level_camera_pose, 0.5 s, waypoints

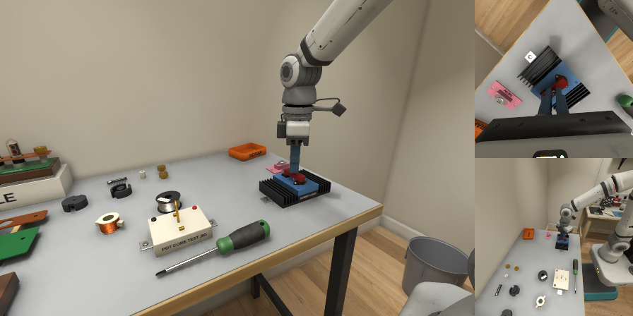R 134 220 515, 0 100 0, -19 0 -98, 8. Base. Camera 1107, -1 35 94, 100 3 0
R534555379500600500481500402008 B500500500

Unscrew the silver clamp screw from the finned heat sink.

R534555379500600501582501443000
